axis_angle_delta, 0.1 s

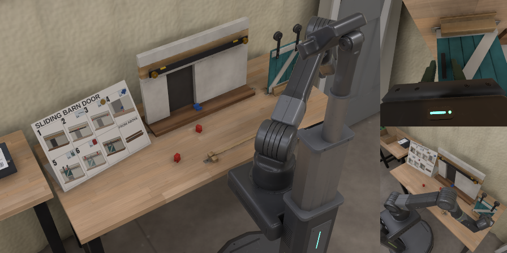R 602 -511 124, 71 5 -71, -7 100 0, 35. Base. Camera -846 713 1430, 68 -30 -67, -44 -90 -4

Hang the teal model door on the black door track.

position: 0.0 0.0 0.0; rotation: -0.62 -0.78 0.00 0.2; gripper: 0.0
